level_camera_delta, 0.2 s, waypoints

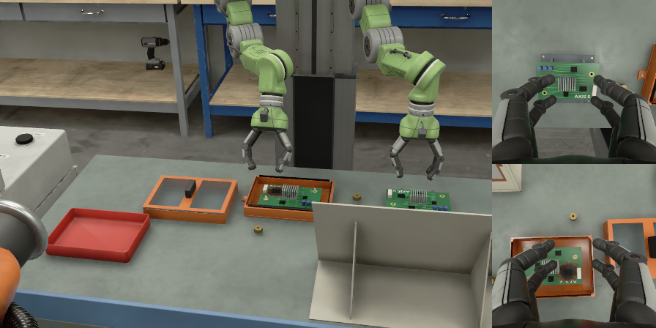R 11 790 1345, -13 87 -48, -98 -3 22, 55, tips 19 -36 146, 18 36 147, -18 36 146, -18 -36 146. L 382 800 1304, -4 99 -16, -98 -1 21, 56, tips 19 36 147, 18 -36 147, -18 -36 146, -18 36 147. Base. Camera 917, -3 50 86, 100 5 0

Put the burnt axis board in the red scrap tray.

R544502501499499498501t500500500i500500500m500499500r500501500 L517498490492500501501t500500500i500500500m500501500 B500500500
